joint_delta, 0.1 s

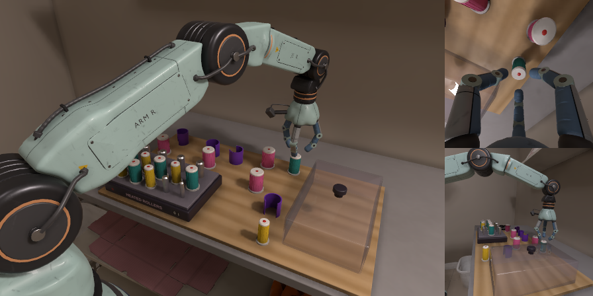R joints 26 56 47 4 70 -19, 597 -295 101, 0 0 -100, 99 -15 0, 43, tips 0 -29 146, 25 14 147, -26 15 146. Torso joints 277. Base. Camera -234 -344 578, 81 27 -51, 32 -95 0

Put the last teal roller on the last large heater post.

R499510502500488501498t500502499i497498499m502498499
